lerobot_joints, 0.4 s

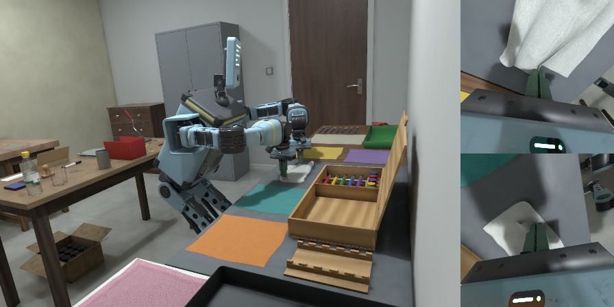R joints 127 30 -94 106 -88 87 0, 489 -100 21, -1 -1 -100, -97 23 1, 2. L joints 131 29 -100 102 -87 82 -4, 514 105 15, 1 0 -100, -97 -25 -1, 2. Torso joints 279. Base. Camera 928 -1428 495, -46 85 -25, 89 45 -9
{"right_j1.pos": 127.4, "right_j2.pos": 29.6, "right_j3.pos": -94.0, "right_j4.pos": 106.1, "right_j5.pos": -88.5, "right_j6.pos": 87.1, "right_j7.pos": -0.2, "right_grip.pos": 2, "left_j1.pos": 131.1, "left_j2.pos": 28.7, "left_j3.pos": -99.8, "left_j4.pos": 101.6, "left_j5.pos": -86.6, "left_j6.pos": 82.0, "left_j7.pos": -3.6, "left_grip.pos": 2, "t1.pos": 279.4, "forward.pos": 0.0, "left.pos": 0.0, "turn_left.pos": 0.0}

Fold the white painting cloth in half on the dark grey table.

{"right_j1.pos": 127.4, "right_j2.pos": 30.0, "right_j3.pos": -93.9, "right_j4.pos": 106.6, "right_j5.pos": -88.8, "right_j6.pos": 86.9, "right_j7.pos": -0.1, "right_grip.pos": 3, "left_j1.pos": 131.2, "left_j2.pos": 28.6, "left_j3.pos": -99.7, "left_j4.pos": 101.2, "left_j5.pos": -86.4, "left_j6.pos": 82.2, "left_j7.pos": -3.8, "left_grip.pos": 3, "t1.pos": 279.4, "forward.pos": -0.1, "left.pos": -0.1, "turn_left.pos": 0.0}
